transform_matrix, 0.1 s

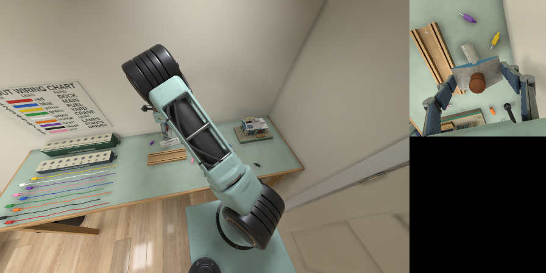R 556 237 115, 1 1 -100, 100 -5 1, 96. Base. Head -11 52. Camera -7 120 739, 60 -12 -79, -20 -98 0
matrix: 0.050 0.999 0.007 0.556 0.999 -0.050 0.011 0.237 0.011 0.007 -1.000 0.115; gripper: 0.096
base: 0.000 0.000 0.000
head: -0.200 0.907

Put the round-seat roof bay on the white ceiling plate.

matrix: 0.049 0.999 -0.003 0.555 0.999 -0.049 0.005 0.174 0.005 -0.003 -1.000 0.124; gripper: 0.086
